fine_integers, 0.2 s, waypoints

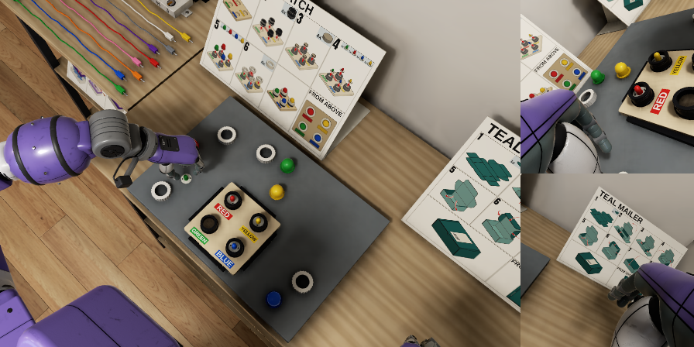R 500 -180 269, 0 0 -100, 100 0 0, 96, tips 15 -12 123, 21 106 124, 4 106 125, -13 107 122. L 487 350 76, 0 0 -100, -91 42 0, 15, tips 15 -26 124, 15 -68 125, 6 -43 74, -10 -40 66. Base. Camera 350 -79 987, 26 33 -91, 77 -63 0
50006,-18001,26865,22212,22212,22,9600,1494,-1202,12307,2112,10563,12424,394,10632,12533,-1255,10667,12163,48700,34996,7629,-16953,26404,-27,1499,1534,-2571,12418,1533,-6798,12511,627,-4342,7426,-1026,-4018,6589,0,0,0

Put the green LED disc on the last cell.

50016,-18023,26867,22213,22203,16,9600,1492,-1200,12307,2113,10562,12425,393,10631,12533,-1256,10666,12164,48768,36063,6280,-17124,26308,-6,1520,1532,-2586,12417,1516,-6756,12507,578,-4321,7363,-1027,-4022,6526,11,13,0
